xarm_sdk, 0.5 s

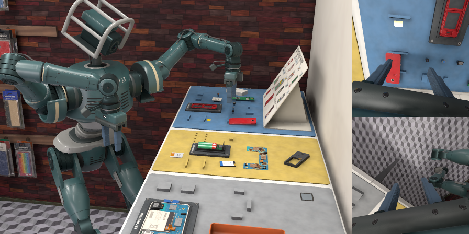R 413 -133 91, 0 0 -100, -98 -20 0, 50. L 261 511 95, 1 0 -100, -62 78 -1, 80. Base. Camera 1674 -726 716, -78 52 -36, 56 83 0
right.set_servo_cartesian([412.5, -133.1, 90.8, -180.0, 0.1, -78.7])
right.set_gripper_position(386)
left.set_servo_cartesian([260.7, 510.9, 95.2, -179.6, 0.2, -141.5])
left.set_gripper_position(618)
base.move(0.0, 0.0, 0.0)

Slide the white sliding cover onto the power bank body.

right.set_servo_cartesian([412.5, -132.9, 91.1, -180.0, 0.1, -78.7])
left.set_servo_cartesian([173.1, 589.5, 93.8, -180.0, 0.0, -87.8])
base.move(0.0, 0.1, 0.0)
